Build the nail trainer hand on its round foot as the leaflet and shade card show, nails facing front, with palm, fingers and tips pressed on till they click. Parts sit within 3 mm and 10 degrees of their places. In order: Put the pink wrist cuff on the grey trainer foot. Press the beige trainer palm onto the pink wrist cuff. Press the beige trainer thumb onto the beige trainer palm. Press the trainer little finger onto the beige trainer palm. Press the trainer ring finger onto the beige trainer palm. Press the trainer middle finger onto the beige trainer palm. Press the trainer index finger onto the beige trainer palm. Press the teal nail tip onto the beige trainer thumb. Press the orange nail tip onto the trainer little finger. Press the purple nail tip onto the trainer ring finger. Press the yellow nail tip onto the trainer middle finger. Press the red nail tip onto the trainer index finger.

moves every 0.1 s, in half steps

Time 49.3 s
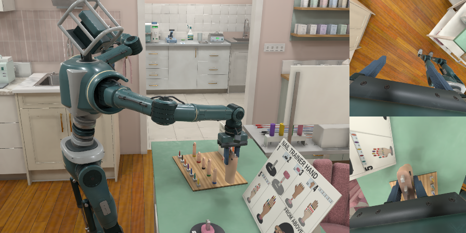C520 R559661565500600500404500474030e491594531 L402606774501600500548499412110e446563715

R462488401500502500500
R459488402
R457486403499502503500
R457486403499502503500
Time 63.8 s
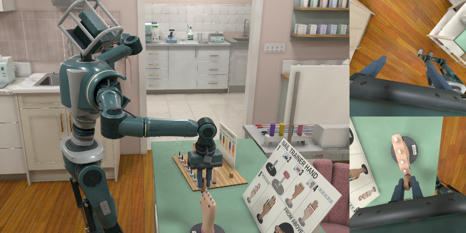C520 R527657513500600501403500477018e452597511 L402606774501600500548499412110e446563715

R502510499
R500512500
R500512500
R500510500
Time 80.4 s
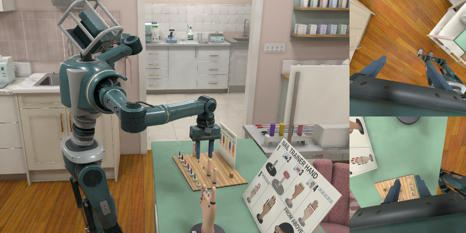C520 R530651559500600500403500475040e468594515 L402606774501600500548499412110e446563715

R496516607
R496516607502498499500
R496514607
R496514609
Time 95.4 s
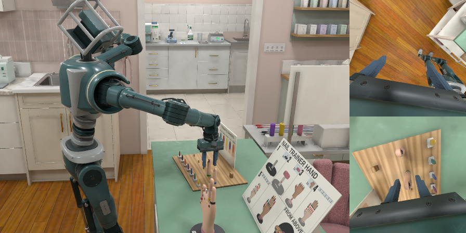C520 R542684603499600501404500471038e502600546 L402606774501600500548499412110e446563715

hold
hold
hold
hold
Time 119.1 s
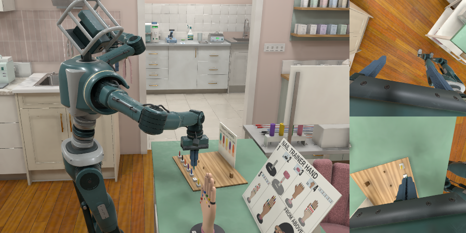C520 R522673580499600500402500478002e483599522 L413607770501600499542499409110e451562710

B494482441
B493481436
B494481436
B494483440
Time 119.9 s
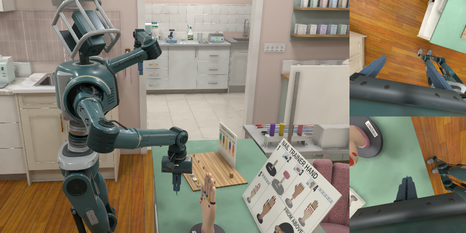C520 R503673534500600501400500507002e448599488 L452606747500600500515500401110e473562676

hold
hold
hold
hold
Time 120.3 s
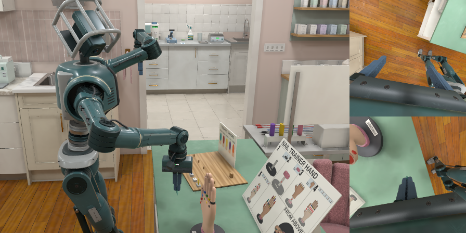C520 R504673535500600501400500506002e448599488 L452606748501600500515499401110e473562677

hold
hold
E503500
E521501
E550501
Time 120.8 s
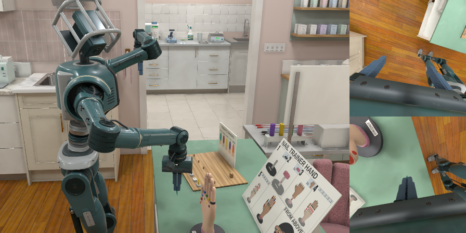C520 R504673535500600501400500506002e448599488 L452606748501600500515499401110e473562677

E578502
E589503
E578503
E549502
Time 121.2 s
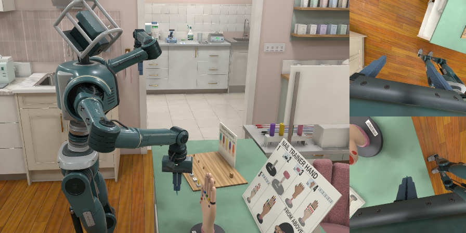C520 R504673535500600501400500506002e448599488 L452606748501600500515499401110e473562677

hold
hold
hold
hold
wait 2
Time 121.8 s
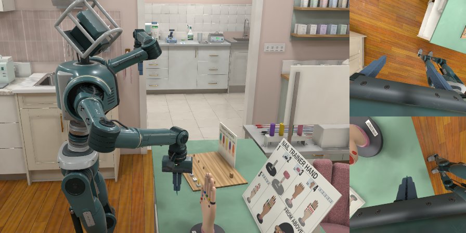C520 R504673535500600501400500506002e448599488 L452606748501600500515499401110e473562677

R502482500
R505460495500498500500
R518442481500492502500
R535430465500486502500
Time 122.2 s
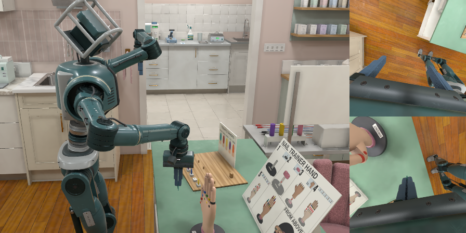C520 R506665533499600501400499504002e447597488 L452606748501600500515499401110e473562677

R545424457500484502500
R546420452499482502500
R547412454499482502500
R543410457499484502500
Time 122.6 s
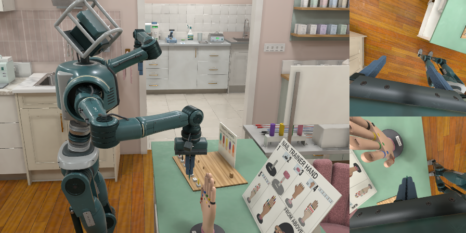C520 R516647523498600501400498490002e450595489 L452606748501600500515499401110e473562677

R540410460499484502500
R535414463499486502500
R530436470500488502500
R525466476500490500500
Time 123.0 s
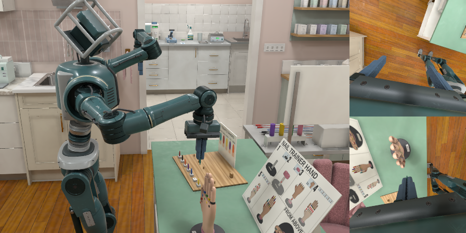C520 R524629515496600501402496480002e457593492 L452606748501600500515499401110e473562677

R517508484498494500500
R508544492
R501564498
R500568498
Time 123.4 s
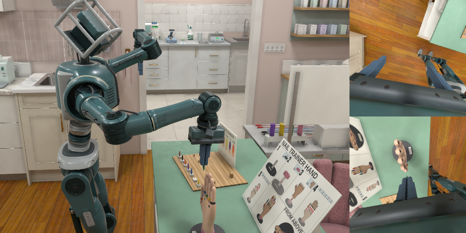C520 R526636512495600500403495477002e458594492 L452606748501600500515499401110e473562677

R500560500
R500546500e493502496
R500526500
hold
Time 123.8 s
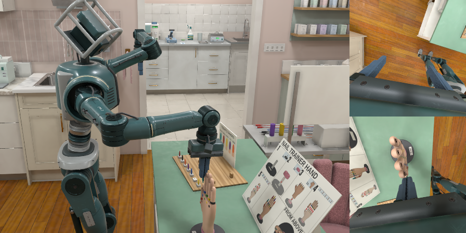C520 R526646512496600500403496477002e456595492 L452606748501600500515499401110e473562677

hold
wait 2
R500500500
R500504500
R500506502500498498500
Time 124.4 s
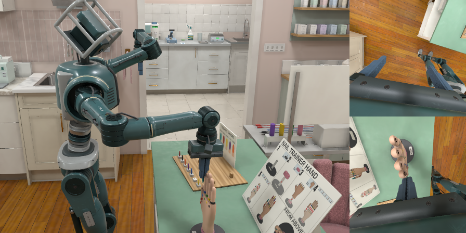C520 R526647512496600500403496477002e456596492 L452606748501600500515499401110e473562677

R500508502
R500508500
R500510498
R500510500
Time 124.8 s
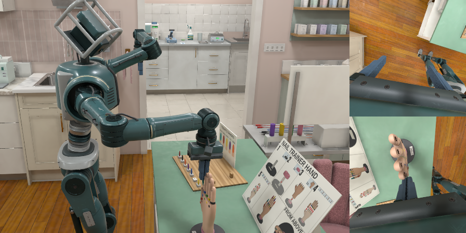C520 R526649512496600499403496476002e456596492 L452606748501600500515499401110e473562677

R500512500
R502512500
R502510500
R500510500
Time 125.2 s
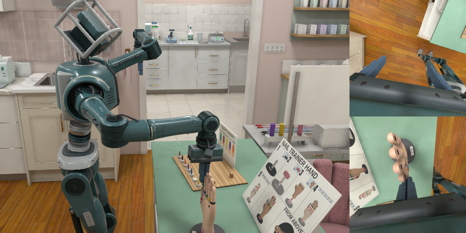C520 R526651512496600500403496476002e456596492 L452606748501600500515499401110e473562677

R500512500
R501512498
R501512498
R502516500
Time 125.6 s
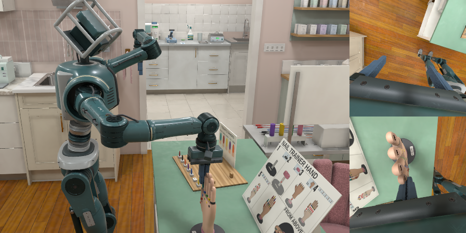C520 R526652512497600500403497476002e456597492 L452606748501600499515499401110e473562677

R502520500
R500524500
hold
hold
R500506500
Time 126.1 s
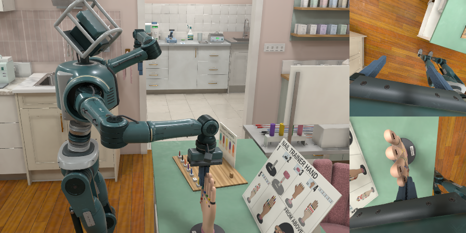C520 R526654512497600499403497476002e456597492 L452606748501600499515499401110e473562677

R502502500500500502515
hold
R500500500
hold
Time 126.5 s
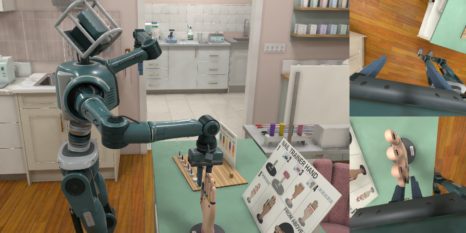C520 R526654512496600500403496476017e456597492 L452606748501600500515499401110e473562677

hold
hold
R500482500
R500460500
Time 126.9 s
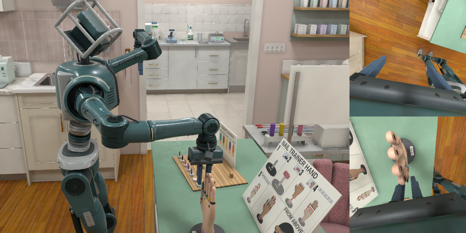C520 R526651512496600500403496476017e456597492 L452606748501600500515499401110e473562677

R500438502
R499426502
R499426504
R499436513500500500505
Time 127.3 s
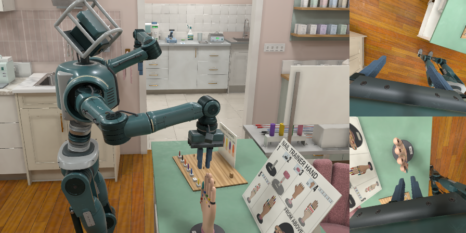C520 R526636513496600500403496476017e457594492 L452606748501600500515499401110e473562677

R497464531
R494496555500498500500
R493526574
R491544586
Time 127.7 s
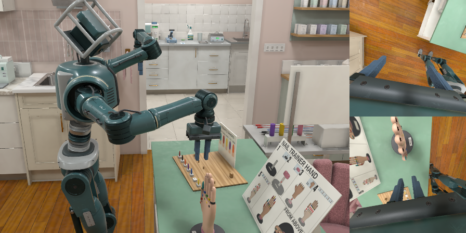C520 R525637526497600499403497476022e460594494 L452606748501600500515499401110e473562677

R489550593502500500500
R489550595e524510517
R490548597
R490542599500498498500
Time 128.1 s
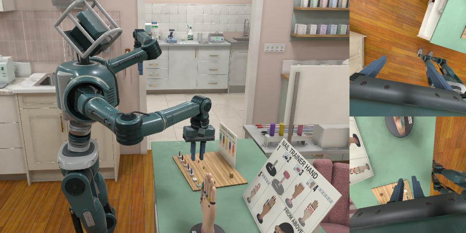C520 R523647547497600500403497475022e466597498 L452606748501600500515499401110e473562677

R489540601
R489538601
R489534601502498500500
R489534601
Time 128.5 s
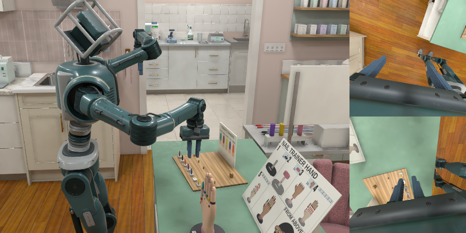C520 R520655567497600500403497474022e476602508 L452606748501600500515499401110e473562677

R489532601
R489534603501500498500
R489536601e538518567
R488536599
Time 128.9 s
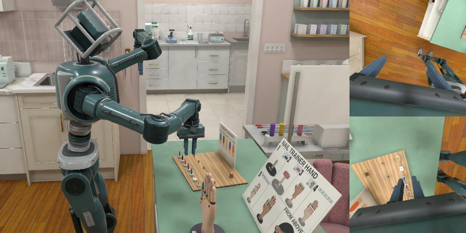C520 R518663592498600500403498474022e486607522 L452606748501600500515500401110e473562677

R489534601501498498500
R489534601
R489530603
R488530599500498500500
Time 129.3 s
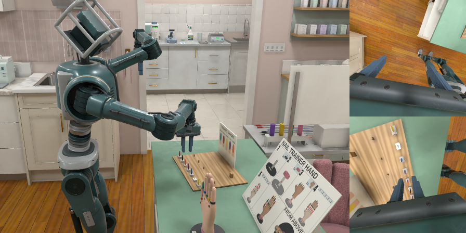C520 R515671615499600500404499473022e492611541 L452606748501600500515500401110e473562677

R490542582
R494554561
R497552531
R498542509
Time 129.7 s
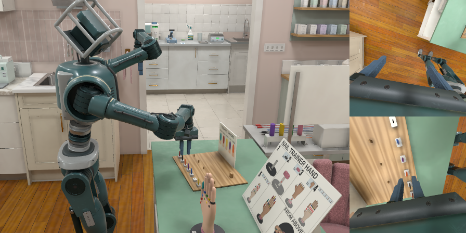C520 R514681626499600500404499472022e493617555 L452606748501600500515499401110e473562677

R498524500
hold
hold
R504514499501500498500
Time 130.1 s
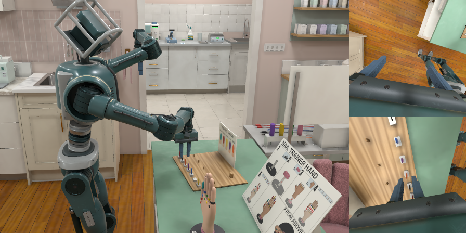C520 R514683626499600500404499472022e493618555 L452606748501600500515499401110e473562677

R506526501501498498500
R504530501
R502528501
R500518500
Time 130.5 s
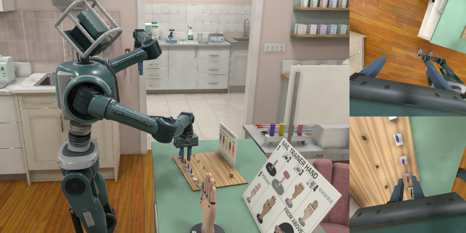C520 R515689626500600501404500472022e492621556 L452606748501600500515499401110e473562677

hold
hold
R500500500500500500478
hold
hold
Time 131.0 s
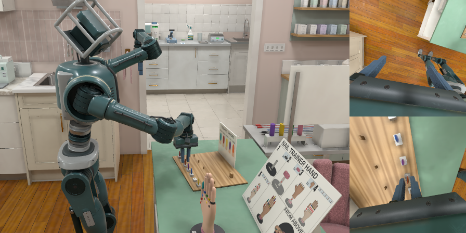C520 R515690626500600501404500471011e492621556 L452606748501600500515499401110e473562677

hold
hold
hold
hold
hold
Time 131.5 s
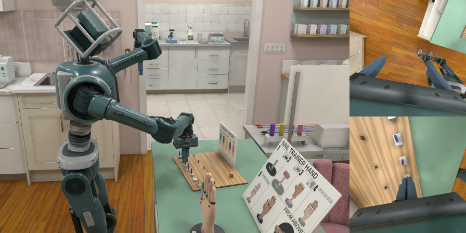C520 R515690626500600501404500471002e492621556 L452606748501600500515499401110e473562677

R500480500
R501460498
R503442485
R504432466
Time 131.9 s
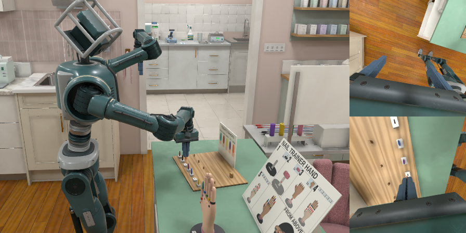C520 R515680624500600501404501471002e493617553 L452606748501600499515499401110e473562677

R508438439
R511448415500502502500
R512454403
R512456401
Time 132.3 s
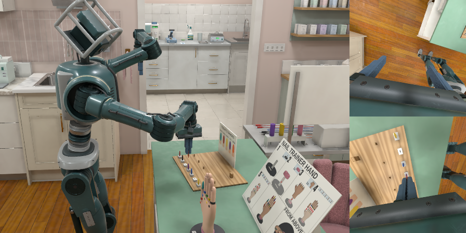C520 R517668605500600502404500472002e491611537 L452606748501600499515499401110e473562677

R512456403
R513456405
R514454402499502502500
R512456403
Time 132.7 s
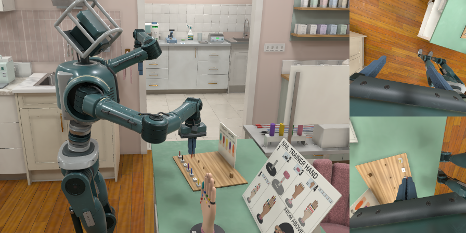C520 R520658584499600501404500473002e485605520 L452606748501600499515499401110e473562677

R512456403
R512460403
R514460400
R513462398499502502500
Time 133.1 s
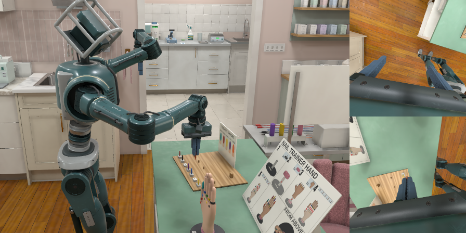C520 R523649562499600501404499473002e475600506 L452606748501600499515499401110e473562677

R514462400
R512460403
R512460401
R512460401498502500500
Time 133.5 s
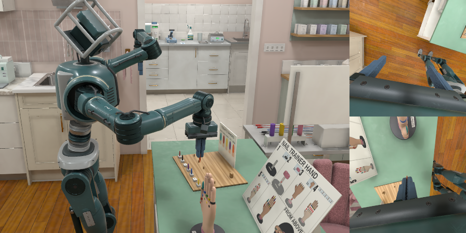C520 R525641540498600501403498474002e466596498 L452606748501600499515499401110e473562677

R514460400
R514458402
R512458403499500502500
R512458401499502502500
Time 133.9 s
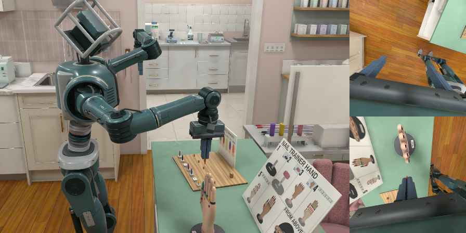C520 R528631518497600500403497475002e461593494 L452606748501600499515499401110e473562677

R512462401
R512466401e496482499
R513476405
R511492413
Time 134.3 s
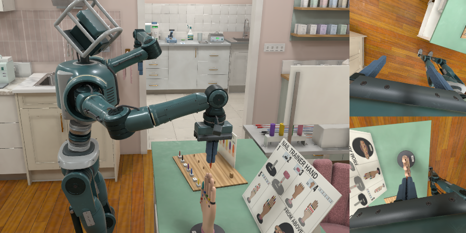C520 R531625496497600501403497475002e460590494 L452606748501600500515499401110e473562677

R508520439498500500500
R506540466
R505548485
R501542496
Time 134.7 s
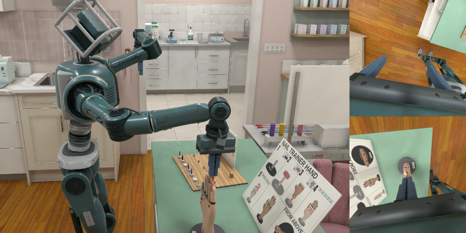C520 R532633489497600500403497475002e460592494 L452606748501600499515499401110e473562677

R500526500
R500508502500502500500
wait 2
R500500500
R500502500
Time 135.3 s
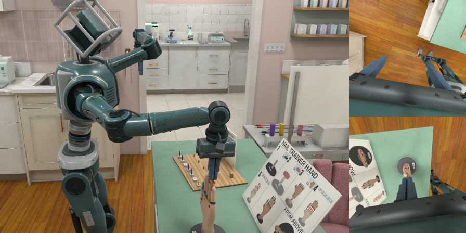C520 R532635489496600500403497476002e460593494 L452606748501600500515499401110e473562677

R500504500
R500506500
R498506500
R500508500
